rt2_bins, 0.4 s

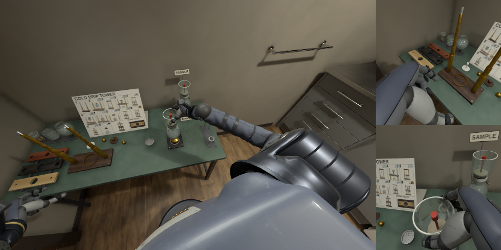R 544 -218 276, 31 60 -73, 89 -45 1, 74, tips 18 5 125, 20 96 127, 4 92 125, -12 92 122, -28 93 107. L 463 339 268, 44 -47 -77, -73 -68 0, 49, tips 15 -3 125, 15 -90 125, 6 -44 74, -10 -40 66, -21 -39 59. Head -33 53. Camera 111 -41 802, 51 -33 -80, -55 -84 0

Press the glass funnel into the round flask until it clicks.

0 128 128 136 128 128 128 99 128 128 128 128 128 128 128 128 128 128 128 128 128 128 128 128 128 128 128 128 128 126 128 128 128 128 128 128 128 128 128 128 128 128 128 128 128 128 128
